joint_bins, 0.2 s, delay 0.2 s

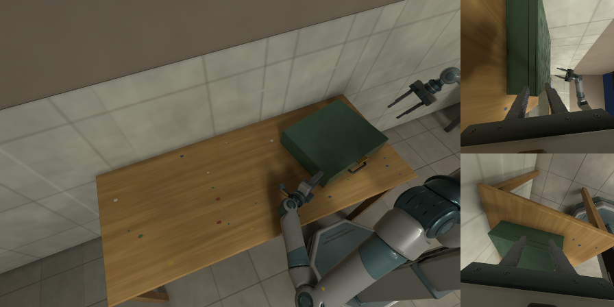R joints 68 72 -84 105 107 -53 -77, 553 -338 171, 15 55 -82, -97 -9 -23, 60. L joints -23 46 -1 117 115 -50 -166, 398 222 126, 35 -90 -25, 18 -20 96, 43. Torso joints 809. Base. Camera 60 772 1168, 51 -18 -84, -39 -92 -4

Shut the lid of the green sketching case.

128 128 128 128 128 128 128 120 127 128 129 129 128 128 129 85 128 128 128 128
